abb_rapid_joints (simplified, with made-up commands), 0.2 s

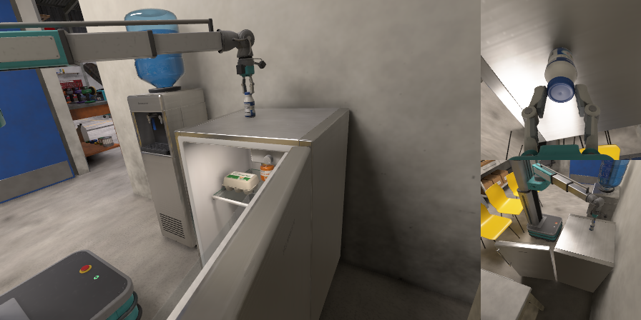R joints 33 223 223 0 -90 -18, 824 -511 962, 0 0 -100, -27 -96 0, 33. Torso joints 658. Camera -59 -1059 1036, 77 54 -34, 55 -83 -10
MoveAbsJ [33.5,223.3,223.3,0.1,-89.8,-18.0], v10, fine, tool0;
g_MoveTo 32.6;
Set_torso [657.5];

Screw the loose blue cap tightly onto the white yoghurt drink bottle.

MoveAbsJ [33.4,223.3,223.3,0.0,-89.8,6.5], v10, fine, tool0;
g_MoveTo 0.8;
